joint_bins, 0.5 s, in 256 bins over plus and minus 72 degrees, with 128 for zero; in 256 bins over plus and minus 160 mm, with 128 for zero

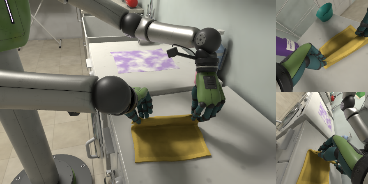R joints 71 -6 -82 45 117 -65 -104, 549 204 919, 17 35 -92, -70 70 14, 1, tips 14 38 126, 22 54 127, 4 53 127, -12 47 122, -27 49 110. L joints 53 39 -37 63 70 -72 -33, 663 342 917, -8 5 -100, -76 64 10, 1, tips 16 -34 126, 21 -51 126, 4 -50 125, -12 -47 122, -28 -49 109. Camera 829 -104 1300, -56 60 -57, 71 70 5

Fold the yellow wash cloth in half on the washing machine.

123 124 134 101 139 121 100 0 128 128 128 128 128 128 128 128 128 128 128 128 128 128 128 140 110 120 98 120 130 121 0 128 128 128 128 128 128 128 128 128 128 128 128 128 128 128
